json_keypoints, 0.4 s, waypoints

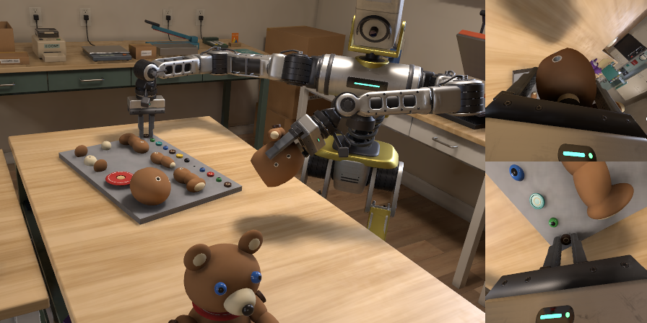R 215 -666 31, 0 0 -100, 61 -79 0, 20. L 529 -168 155, 42 -63 -65, 75 -16 64, 98. Base. Camera 1607 17 625, -89 -22 -40, -28 96 8
{"right": {"points": [215.2, -666.0, 151.0, 202.6, -650.4, 31.1, 226.9, -681.6, 31.0]}, "left": {"points": [478.2, -92.5, 233.6, 573.1, -177.6, 193.3, 484.5, -158.9, 117.7]}, "base": [0.0, 0.0, 0.000]}

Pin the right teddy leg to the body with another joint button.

{"right": {"points": [214.6, -666.1, 157.0, 208.6, -658.1, 37.0, 220.9, -673.9, 37.0]}, "left": {"points": [478.0, -92.5, 235.4, 568.8, -177.4, 192.1, 487.5, -160.5, 123.1]}}
